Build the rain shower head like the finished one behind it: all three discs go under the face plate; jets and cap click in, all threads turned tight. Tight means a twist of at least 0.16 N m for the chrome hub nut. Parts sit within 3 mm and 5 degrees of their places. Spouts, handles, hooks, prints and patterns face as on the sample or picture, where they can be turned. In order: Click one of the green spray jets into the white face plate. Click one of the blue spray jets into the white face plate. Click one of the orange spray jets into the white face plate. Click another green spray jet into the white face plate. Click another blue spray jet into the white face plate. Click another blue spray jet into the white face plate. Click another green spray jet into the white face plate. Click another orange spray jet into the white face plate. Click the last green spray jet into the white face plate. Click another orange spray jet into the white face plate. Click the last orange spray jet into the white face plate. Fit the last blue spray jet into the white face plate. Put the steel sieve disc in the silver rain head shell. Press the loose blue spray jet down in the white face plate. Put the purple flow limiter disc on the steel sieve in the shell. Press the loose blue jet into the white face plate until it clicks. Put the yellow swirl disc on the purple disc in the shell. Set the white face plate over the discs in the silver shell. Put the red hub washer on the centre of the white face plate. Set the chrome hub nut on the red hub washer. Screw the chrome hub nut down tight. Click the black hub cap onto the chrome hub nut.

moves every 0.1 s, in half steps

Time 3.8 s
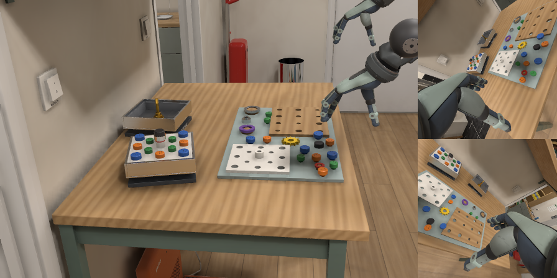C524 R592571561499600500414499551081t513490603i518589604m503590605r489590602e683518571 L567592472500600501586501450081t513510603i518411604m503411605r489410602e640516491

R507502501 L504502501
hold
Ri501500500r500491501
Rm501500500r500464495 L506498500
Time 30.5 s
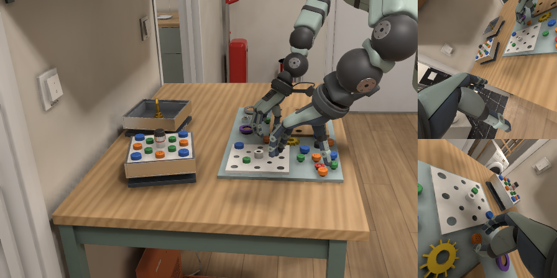C524 R532630550500600500407500464032t512517605i520561606m505562606r491534555e586535603 L536596440500600500582500442081t513510603i518411604m503411605r489410602e579503460

R500524500t500504500i500497500m500498500
R501520499t500507500i500494500m500494500e492522500
R503510500t500507500i500494500
Rt500506500i500493500m500494500
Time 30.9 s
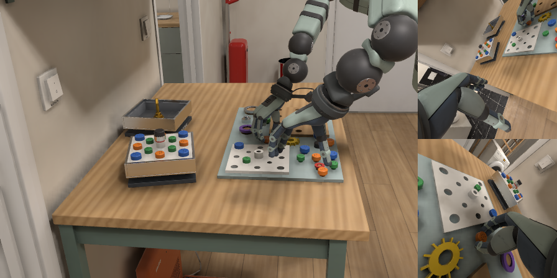C524 R532634550500600500407500464021t512523605i520556606m505557606r491534555e585538603 L536596440500600500582500442081t513510603i518411604m503411605r489410602e579503460

R503500500t500503499i500498499m500499499
Rt501507498i499497499m500497499
R501498499500498500500t501512496i499495498m500496498r500500497
R500490500500496500500t501514496i499494498m500494498
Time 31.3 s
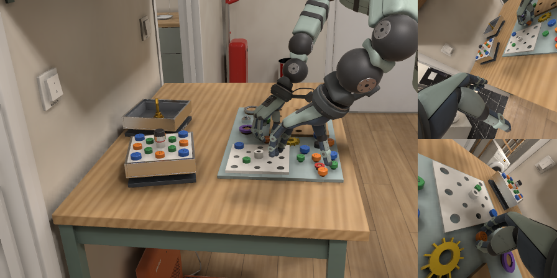C524 R532634550500600500407500463018t513525604i520555605m505556605r491534554e585538603 L536596440500600500582500442081t513510603i518411604m503411605r489410602e579503460

R500482497500494500500i499493498
R496478484500492500500r500500498
R489476472500490500500r500500498
R482478462500490500500r500500498
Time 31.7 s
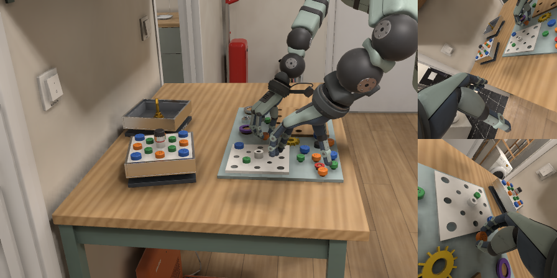C524 R529629546500600500410500457018t512525604i520555605m505556605r491534551e585536601 L536596441500600500582500442081t513510603i518411604m503411605r489410602e579503460

R480484458500490500500
R483496463500492500500r500501498
R489506472500494500500
R496510487
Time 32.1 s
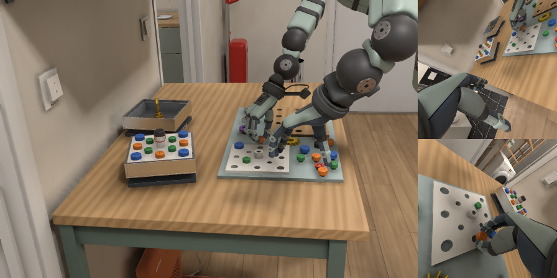C524 R526629539501600500412501452018t512525604i520555605m505556605r491535549e581536595 L536597440500600500582500442081t513510603i518411604m503411605r489410602e579503460

R500510497499498501500t502513496r500501498
R503508500
R503506503
hold
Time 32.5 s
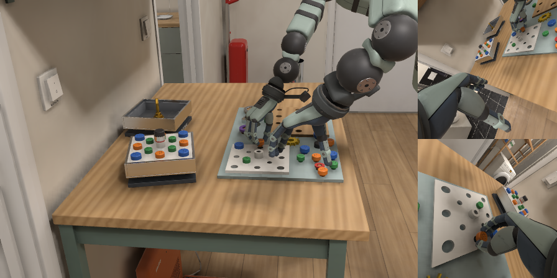C524 R526631539500600500413500451017t513525604i520555605m505556605r491536547e580537595 L536596440500600500582500442081t513510603i518411604m503411605r489410602e579503460

Rt501508498i499495499m500495498
hold
hold
hold
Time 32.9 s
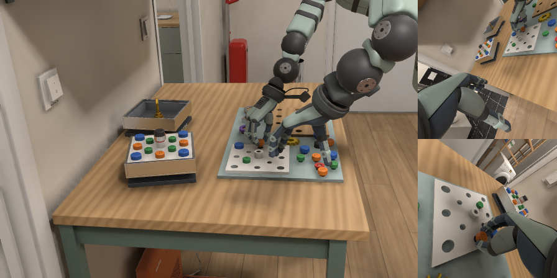C524 R526631539500600500413500451018t513525605i520555605m505556605r491536547e580537595 L536596440500600500582500442081t513510603i518411604m503411605r489410602e579503460

R503500500
R503504500
R503506500t501510497
R501506501
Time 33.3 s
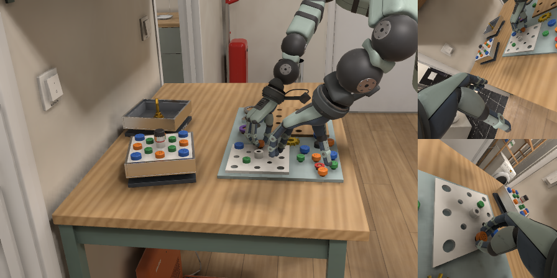C524 R526632539500600500413500451018t513525604i520555605m505556605r491536547e580538595 L536596440500600500582500442081t513510603i518411604m503411605r489410602e579503460

R501506501i499494498
R503504500t501511497
hold
hold
Rt501509498i499495499
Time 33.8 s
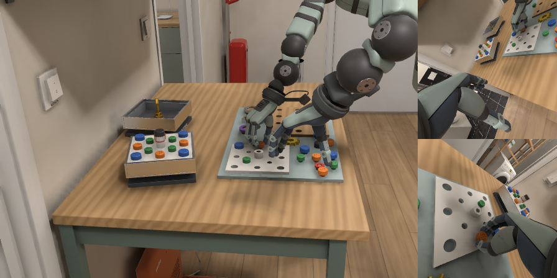C524 R526633539500600500413500451018t513525604i520555605m505556605r491536547e580538594 L536596440500600500582500442081t513510603i518411604m503411605r489410602e579503460

hold
Rt500505499i500498500m500498500
R501500501t500501500i500500499m500500501
Rt500499500i500501500m500501500
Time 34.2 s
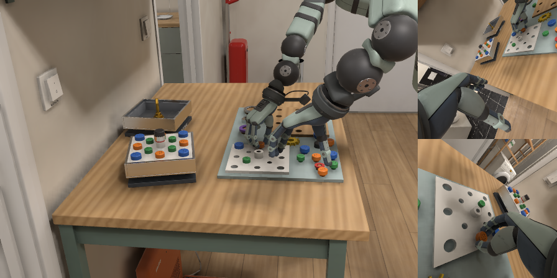C524 R526633539500600500413500451019t512524605i520555605m505556606r491536547e580538594 L536596440500600500582500442081t513510603i518411604m503411605r489410602e579503460

R503500500
Rt500499500i500501500m500501499
Ri500501500m500501500
R501492501t500495500i500505500m500505500
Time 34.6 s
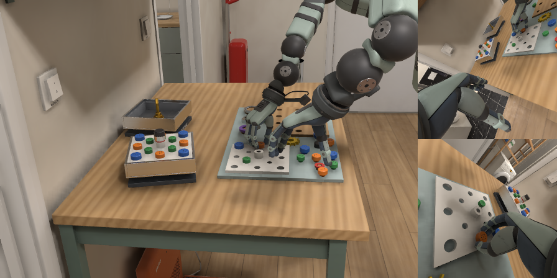C524 R526633539500600500413500451022t512523605i520557605m505557605r491536547e580539594 L536596440500600500582500442081t513510603i518411604m503411605r489410602e579503460

R501478501t500494500i500505500m500505500r500499504
R494472497
R482480490m500501500r500499504
R479496487r500499504
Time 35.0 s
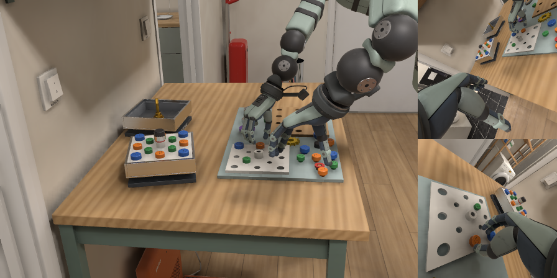C524 R524629538500600499413500451032t512517605i520561605m506562605r491535551e580536593 L536596440500600500582500442081t513510603i518411604m503411605r489410602e579503460

R483508489r500499504
R490514493
R497516500r500500502
R503518503
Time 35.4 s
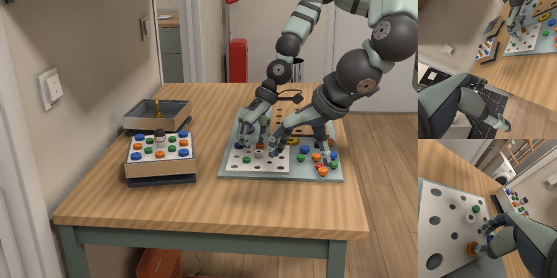C524 R521631536500600500413500451033t512517605i520562605m505562605r491534555e578538591 L536597440500600500582500442081t513510603i518411604m503411605r489410602e579503460

R506524503t500501500
R503526503
R504526504501500499500t501502500e494524503
Re496520504
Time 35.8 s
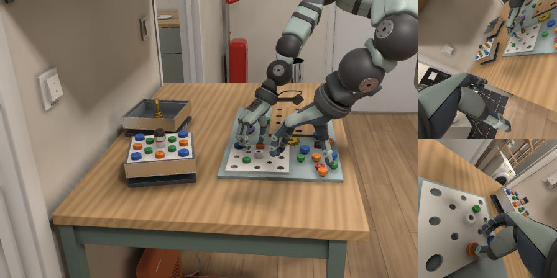C524 R521631536500600500413500452034t511515604i520562605m505562605r491534556e578539590 L537596440499600500582501442081t513510603i518411604m503411605r489410602e578503460

hold
R504524504t502503500
hold
Rt502504500
R507514504
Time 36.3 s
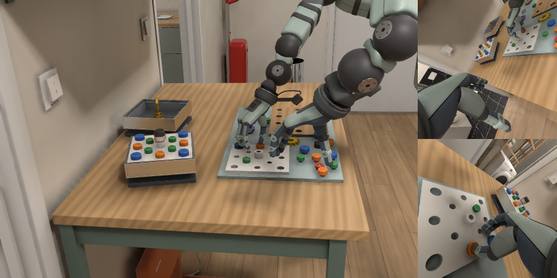C524 R520631536501600500413501452034t512515604i520562605m505562605r491534556e578540590 L537596440500600500582501442081t513510603i518411604m503411605r489410602e578504460

R506498503
R507486513500496503500t502504501
R511480531499488504500
R518478555497478503500t499500500i500499500
